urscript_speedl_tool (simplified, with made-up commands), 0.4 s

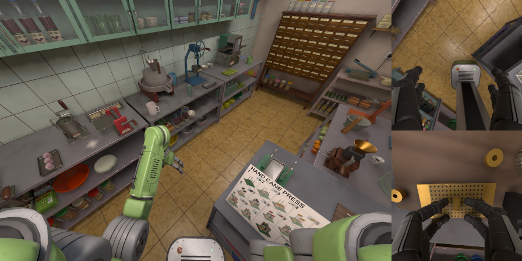R 626 804 -127, 0 100 0, 79 0 -61, 29, tips 18 -22 146, 18 22 146, -18 22 146, -18 -23 146. L -145 622 324, 0 100 0, 100 0 -1, 126, tips 18 74 147, 18 -74 147, -18 -74 147, -18 74 147. Base. Camera 836, 0 72 69, 100 0 0

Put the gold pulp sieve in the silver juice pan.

right: speedl(in_tool([0.000, 0.000, 0.000, 0.00, 0.00, 0.00]), a=5)
right: rq_move(217)
right: set_thumb([0.000, 0.012, 0.000])
right: set_index([0.000, -0.016, 0.000])
right: set_middle([0.000, -0.014, 0.000])
right: set_ring([0.000, 0.014, 0.000])
left: speedl(in_tool([0.000, 0.000, 0.000, 0.00, 0.00, 0.00]), a=5)
left: rq_move(0)
left: set_thumb([0.000, 0.000, 0.000])
left: set_index([0.000, 0.000, 0.000])
left: set_middle([0.000, 0.000, 0.000])
left: set_ring([0.000, 0.000, 0.000])
set_base([0.000, 0.000, 0.000])
